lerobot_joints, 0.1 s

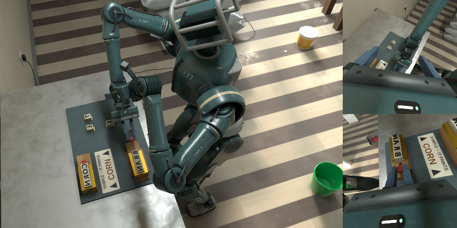R joints 117 12 -140 114 -111 -11 30, 372 82 88, -1 78 -63, 100 1 0, 16. L joints 80 37 -37 127 -89 89 15, 371 50 349, 36 -65 -66, -92 -37 -13, 110. Torso joints 396. Base. Camera 440 861 1231, -19 -58 -79, -95 30 0
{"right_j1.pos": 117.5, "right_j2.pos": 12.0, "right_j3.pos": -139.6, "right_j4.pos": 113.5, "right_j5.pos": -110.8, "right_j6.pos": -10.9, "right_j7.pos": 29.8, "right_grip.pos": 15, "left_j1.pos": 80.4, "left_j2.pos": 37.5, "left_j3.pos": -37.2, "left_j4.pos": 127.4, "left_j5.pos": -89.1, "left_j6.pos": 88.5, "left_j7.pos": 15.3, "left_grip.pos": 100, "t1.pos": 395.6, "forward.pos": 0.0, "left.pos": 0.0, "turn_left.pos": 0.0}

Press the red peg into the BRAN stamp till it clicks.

{"right_j1.pos": 114.6, "right_j2.pos": 10.9, "right_j3.pos": -136.4, "right_j4.pos": 111.7, "right_j5.pos": -109.4, "right_j6.pos": -8.2, "right_j7.pos": 28.3, "right_grip.pos": 0, "left_j1.pos": 80.5, "left_j2.pos": 37.4, "left_j3.pos": -37.2, "left_j4.pos": 127.4, "left_j5.pos": -89.1, "left_j6.pos": 88.5, "left_j7.pos": 15.4, "left_grip.pos": 100, "t1.pos": 395.6, "forward.pos": -0.1, "left.pos": 0.1, "turn_left.pos": 0.0}
